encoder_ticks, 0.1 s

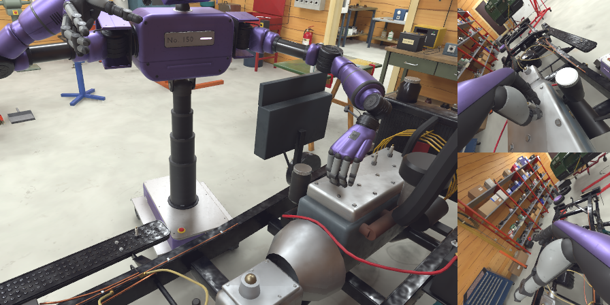R joints 74 75 -22 145 57 -98 147, 623 -460 1492, 85 46 -27, 43 -89 -14, 168, tips 26 -19 216, 37 182 218, 7 183 219, -22 184 213, -49 181 180. L joints 86 37 -95 57 124 -63 -68, 909 361 894, -1 2 -100, -22 97 3, 14, tips 26 -60 218, 37 -100 220, 7 -100 220, -22 -98 213, -48 -101 191. Torso joints 492. Camera 1799 -675 1677, -77 43 -47, 46 88 5
2888,2901,1798,3694,2699,934,3726,168,26,-19,216,37,182,218,7,183,219,-22,184,213,-49,181,180,3028,2470,972,2695,3453,1329,1274,14,26,-60,218,37,-100,220,7,-100,220,-22,-98,213,-48,-101,191,492

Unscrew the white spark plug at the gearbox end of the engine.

2888,2900,1797,3695,2697,931,3727,168,26,-18,216,37,182,218,7,183,219,-22,184,213,-49,181,180,3047,2529,930,2813,3402,1472,1478,0,28,-82,212,36,-88,216,7,-95,217,-22,-94,213,-48,-98,191,493
